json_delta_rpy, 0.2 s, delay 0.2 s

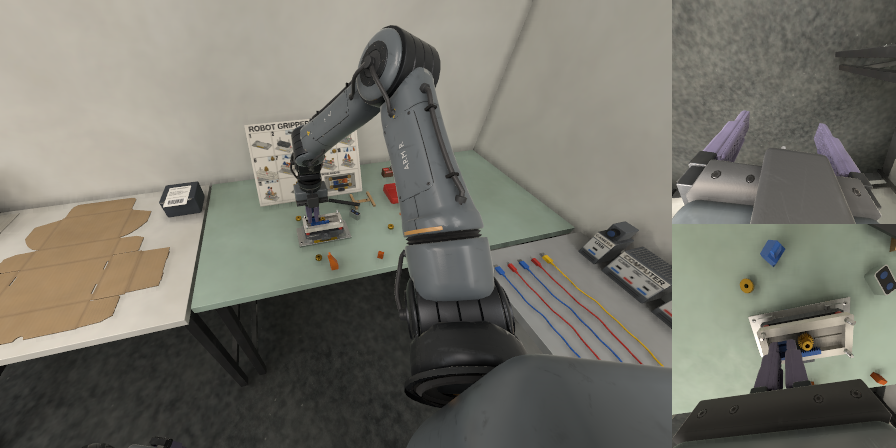R 308 -685 885, 0 0 -100, -94 -34 0, 11. L 487 -49 775, 0 0 -100, 0 -100 0, 94. Base. Head -84 44. Camera 169 -82 1446, 8 -72 -69, -99 -10 0

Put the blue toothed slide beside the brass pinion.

{"right": {"position": {"x": 0.3, "y": 0.1, "z": -3.5}, "grip": 0.00}}
